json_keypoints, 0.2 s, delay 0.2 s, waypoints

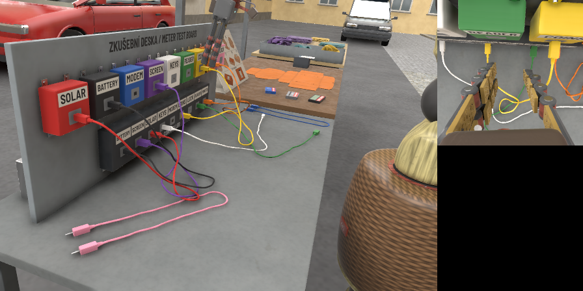R 622 -286 257, 22 -4 -97, -18 -98 0, 40. Base. Camera 539 814 435, 3 -92 -39, -99 -7 8
{"arm": {"points": [595.2, -280.7, 374.1, 627.1, -256.5, 257.1, 616.3, -315.6, 257.3]}, "base": [0.0, 0.0, 0.000]}

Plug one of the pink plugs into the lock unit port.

{"arm": {"points": [588.3, -164.3, 371.3, 615.8, -135.4, 254.2, 613.6, -195.4, 254.3]}, "base": [0.7, -0.1, 0.000]}
